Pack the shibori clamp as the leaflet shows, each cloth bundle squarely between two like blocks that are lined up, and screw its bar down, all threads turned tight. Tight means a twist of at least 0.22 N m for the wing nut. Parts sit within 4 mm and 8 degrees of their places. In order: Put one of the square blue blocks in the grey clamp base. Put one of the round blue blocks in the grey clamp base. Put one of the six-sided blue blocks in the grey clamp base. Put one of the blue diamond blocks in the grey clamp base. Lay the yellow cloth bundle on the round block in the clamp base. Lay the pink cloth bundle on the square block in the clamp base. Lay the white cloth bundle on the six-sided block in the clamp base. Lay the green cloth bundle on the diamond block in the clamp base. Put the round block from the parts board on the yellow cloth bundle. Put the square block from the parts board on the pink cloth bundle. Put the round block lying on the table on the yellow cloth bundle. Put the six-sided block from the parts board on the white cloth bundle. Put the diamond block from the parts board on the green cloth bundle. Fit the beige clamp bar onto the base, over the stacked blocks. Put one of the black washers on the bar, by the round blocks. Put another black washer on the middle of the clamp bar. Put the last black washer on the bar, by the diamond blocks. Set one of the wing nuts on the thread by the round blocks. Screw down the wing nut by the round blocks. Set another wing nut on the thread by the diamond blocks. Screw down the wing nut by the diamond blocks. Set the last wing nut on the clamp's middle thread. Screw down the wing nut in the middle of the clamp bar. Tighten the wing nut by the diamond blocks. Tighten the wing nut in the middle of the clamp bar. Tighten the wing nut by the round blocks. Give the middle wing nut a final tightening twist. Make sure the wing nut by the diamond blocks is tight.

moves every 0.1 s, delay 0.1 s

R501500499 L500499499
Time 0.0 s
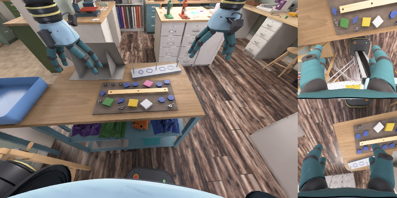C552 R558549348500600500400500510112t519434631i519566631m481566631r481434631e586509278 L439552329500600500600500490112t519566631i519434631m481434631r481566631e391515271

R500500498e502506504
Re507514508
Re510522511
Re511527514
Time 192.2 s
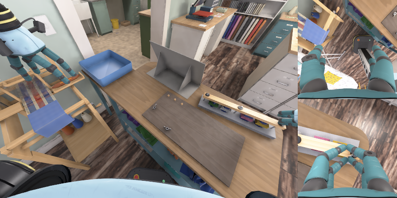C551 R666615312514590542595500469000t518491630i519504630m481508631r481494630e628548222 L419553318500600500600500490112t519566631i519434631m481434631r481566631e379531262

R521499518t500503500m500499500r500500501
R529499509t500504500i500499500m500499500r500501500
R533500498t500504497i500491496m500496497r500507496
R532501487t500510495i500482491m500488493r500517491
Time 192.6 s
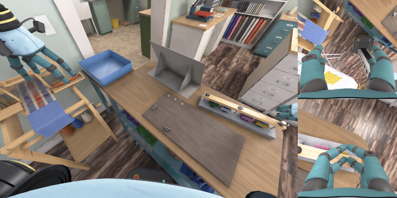C552 R670614320513590542595500470000t518492631i519507632m481505630r481491632e629551230 L419553318500600500600500490112t519566631i519434631m481434631r481566631e379531262

R526501479t500510494i500481490m500487493r500518490
R517500473t500504499i500492497m500498499r500507497
R504499471t500501499i500497498m500501500r500502498
R491499472m500503501
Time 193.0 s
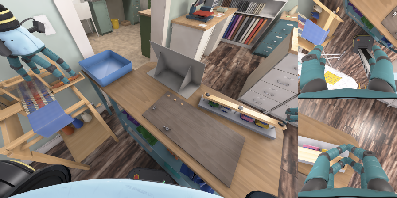C552 R679615315513590542595500470000t518493630i519504631m481503628r481494630e628551230 L419553318500600500600500490112t519566631i519434631m481434631r481566631e379532262

R480500477t500501499
R471500485r500501499
R467500496
R466500507
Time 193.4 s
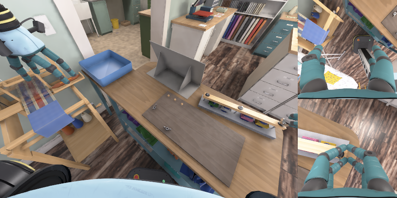C551 R675614308514590542595500469000t518492630i519505630m481508630r481494629e628548222 L419553318500600500600500490112t519566631i519434631m481434631r481566631e379532262

R471500517m500498499
R478499525
R490499528
R503499527r500501500
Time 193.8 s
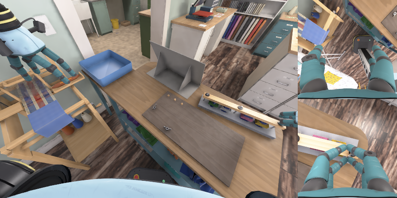C551 R666615312514590542595500469000t518492630i519505630m481508630r481493629e628547221 L419553318500600500600500490112t519566631i519434631m481434631r481566631e379531262

R514499522m500497499
R523500515r500502500
R524500506
R521500499
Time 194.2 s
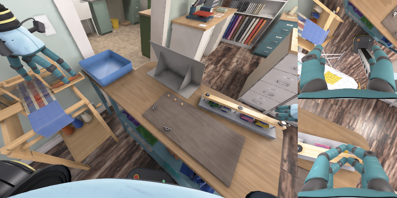C552 R669615319513590542595500470000t518492630i519505630m481506629r481492630e629551229 L419553318500600500600500490112t519566631i519434631m481434631r481566631e379531262

R514500495
R506500495
R499497496498500500500
R496490499495500501500
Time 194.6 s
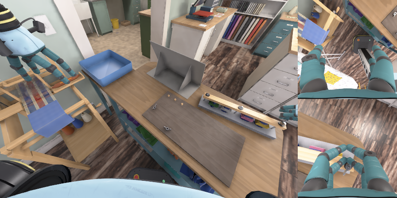C552 R674615319513590542595500469000t518492630i519505630m481505629r481492630e629552231 L419553318500600500600500490112t519566631i519434631m481434631r481566631e379532262

R495487498490500503500t500500499i500499499m500501500r500502499
R496488493484500505500t500495500i500505500m500506501r500496500
R496493486480500506500t500491501i500512501m500511502r500490501
R496498480477500507500t500490501i500513501m500512501r500488501
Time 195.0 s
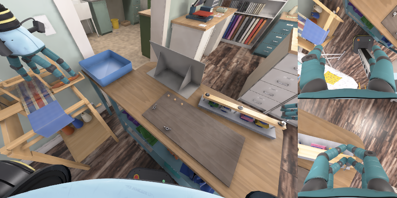C552 R673612318511594534595500470000t518490630i519506630m481508630r481492630e628552234 L419553318500600500600500490112t519566631i519434631m481434631r481566631e379532262

R496501479477500507500t500494501m500508501r500492501
R496503482478500507500i500505500
R496503487482500506500m500501500
Rt500501500
